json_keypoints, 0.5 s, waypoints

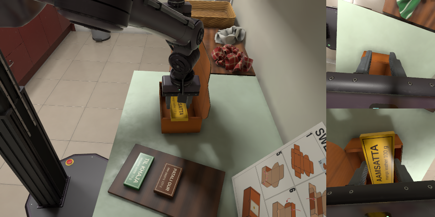R 514 -81 124, 0 21 -98, -100 2 1, 54. L 530 230 225, 0 -4 -100, 100 9 0, 36. Base. Camera 421 -656 641, 6 73 -68, 100 -6 1
{"right": {"points": [514.7, -105.2, 241.3, 551.6, -81.2, 123.6, 477.2, -80.0, 124.1]}, "left": {"points": [529.4, 234.7, 345.1, 558.0, 232.4, 225.2, 501.9, 227.4, 225.2]}, "base": [0.0, 0.0, 0.000]}

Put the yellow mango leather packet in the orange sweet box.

{"right": {"points": [525.8, -17.6, 187.6, 558.6, 6.1, 70.1, 494.0, 7.2, 70.1]}, "left": {"points": [529.8, 235.8, 345.2, 558.4, 233.5, 225.3, 502.3, 228.5, 225.2]}}
